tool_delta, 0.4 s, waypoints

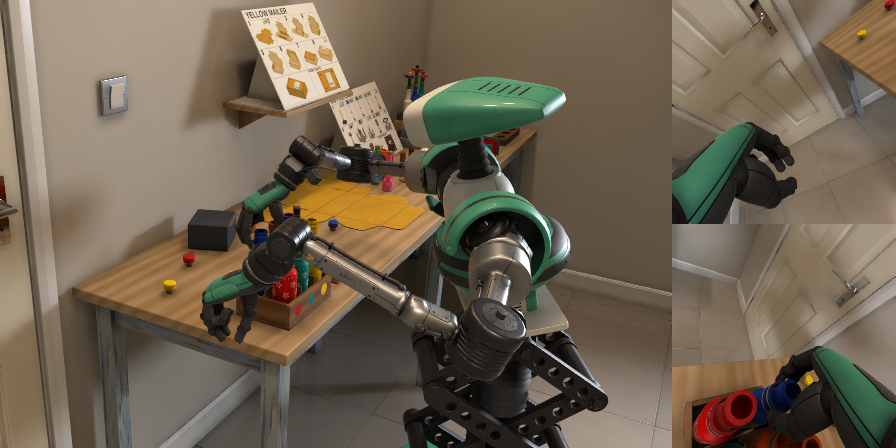R -135 645 1523, -1 100 -3, -93 -2 -37, 33, tips 15 22 124, 24 69 125, 6 69 125, -10 43 56, -22 42 51. L -143 629 1090, 0 100 -1, 94 0 -34, 13, tips 15 -33 124, 24 -61 125, 6 -61 125, -10 -40 66, -21 -40 59. Base. Camera 822, 2 36 93, 100 -5 0

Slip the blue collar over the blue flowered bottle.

R499499522500500500485t502517496i498490497m500493497r500500500l500500500 L500500500t500501500m500500500r500500500l500500500 B500500500
